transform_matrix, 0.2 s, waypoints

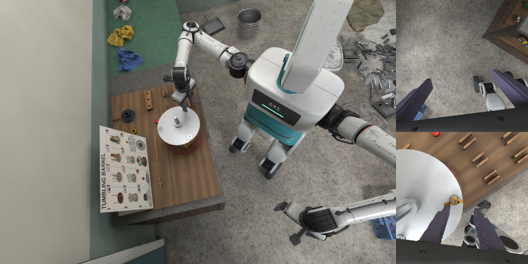R 277 -388 214, -1 1 -100, -99 -12 1, 50. L 428 311 240, 0 0 -100, 0 -100 0, 128. Base. Camera 618 92 1163, -25 -32 -91, -65 76 -10
right matrix: 0.123 -0.992 -0.006 0.277 -0.992 -0.123 0.006 -0.388 -0.007 0.006 -1.000 0.214; gripper: 0.050
left matrix: 1.000 0.000 0.001 0.428 0.000 -1.000 0.000 0.311 0.001 0.000 -1.000 0.240; gripper: 0.128
base: 0.000 0.000 0.000

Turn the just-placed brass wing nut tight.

right matrix: 0.122 -0.993 -0.001 0.286 -0.993 -0.122 0.004 -0.405 -0.005 0.000 -1.000 0.214
left matrix: 1.000 0.000 0.000 0.428 0.000 -1.000 0.000 0.311 0.000 0.000 -1.000 0.240
